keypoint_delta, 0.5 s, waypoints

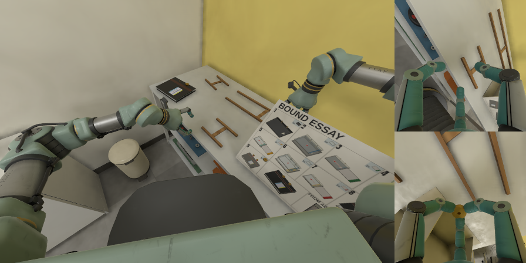R 415 430 424, 0 100 0, 93 0 -37, 17, tips 0 -18 131, 14 8 131, -13 7 131. L -50 459 421, 50 72 47, 53 -69 50, 64, tips 0 40 146, 35 -20 147, -35 -20 147. Base. Head -8 51. Camera 1340, 0 78 63, 100 0 0

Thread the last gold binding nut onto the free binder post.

R500500500514500495487500506t500513491i487491491m512488489 L500500500t500500501i500500500m500500500 B627568508
